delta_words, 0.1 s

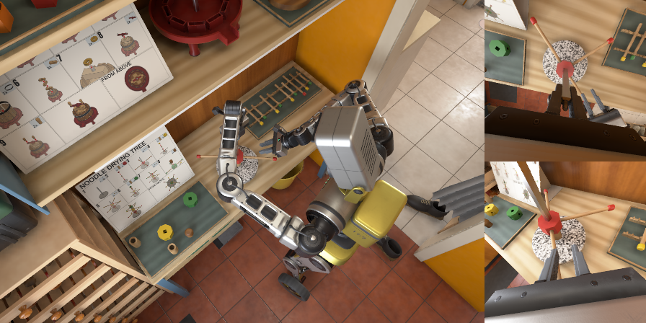R 63 1338 722, -77 63 8, 11 1 99, 26. L -53 1211 701, 0 100 1, 74 0 67, 14. Base. Camera 1471, -2 90 44, 100 2 0

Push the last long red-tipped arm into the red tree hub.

R right 26 down 1 away 47 cw 5 L left 1 up 1 tipaway 0 close 14 B500500500
